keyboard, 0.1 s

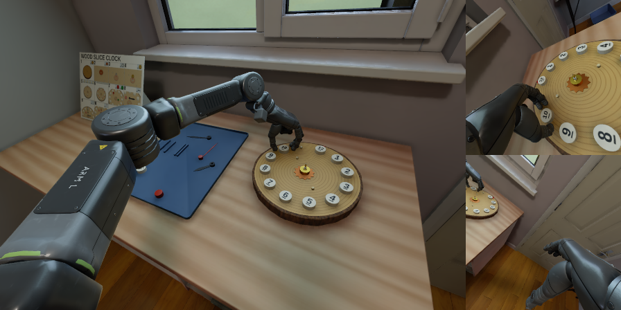R 431 105 -88, 0 100 1, 47 -1 88, 96, tips 15 -12 123, 21 106 124, 4 106 125, -13 107 122, -28 104 102. L 119 416 513, 0 100 0, -100 0 -7, 39, tips 15 -20 125, 24 -74 126, 6 -73 125, -10 -41 62, -22 -40 56. Base. Head 29 30. Camera 466, -6 65 76, 100 10 0

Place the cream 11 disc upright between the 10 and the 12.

L> a3 r8 w1 q1 x1
